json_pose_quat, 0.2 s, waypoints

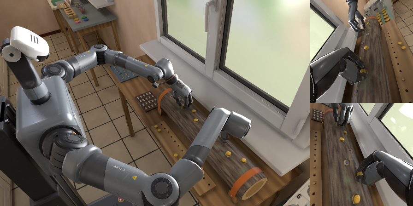R 657 -252 1036, -5 0 -100, 67 74 -4, 11, tips 16 32 124, 25 59 125, 6 60 125, -13 41 61. L 616 24 1034, 5 0 -100, -51 86 -3, 11, tips 16 -32 123, 25 -59 125, 6 -60 125, -13 -40 62. Base. Camera 197 -682 1802, 26 69 -67, 90 -43 -10
{"right": {"position": [0.657, -0.252, 1.036], "rotation": [0.025, -0.362, -0.932, 0.010], "gripper": 0.011, "thumb": [0.016, 0.032, 0.124], "index": [0.025, 0.059, 0.125], "middle": [0.006, 0.060, 0.125], "ring": [-0.013, 0.041, 0.061]}, "left": {"position": [0.616, 0.024, 1.034], "rotation": [0.024, -0.266, 0.964, -0.007], "gripper": 0.011, "thumb": [0.016, -0.032, 0.123], "index": [0.025, -0.059, 0.125], "middle": [0.006, -0.060, 0.125], "ring": [-0.013, -0.040, 0.062]}, "base": [0.000, 0.000, 0.000]}

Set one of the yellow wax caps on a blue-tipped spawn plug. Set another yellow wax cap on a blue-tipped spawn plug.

{"right": {"position": [0.656, -0.253, 1.035], "rotation": [0.022, -0.362, -0.932, 0.010], "gripper": 0.000, "thumb": [0.017, 0.037, 0.123], "index": [0.025, 0.057, 0.124], "middle": [0.006, 0.059, 0.124]}, "left": {"position": [0.615, 0.024, 1.033], "rotation": [0.026, -0.267, 0.963, -0.007], "gripper": 0.000, "thumb": [0.017, -0.036, 0.123], "index": [0.025, -0.057, 0.124], "middle": [0.006, -0.059, 0.124], "ring": [-0.013, -0.040, 0.063]}}
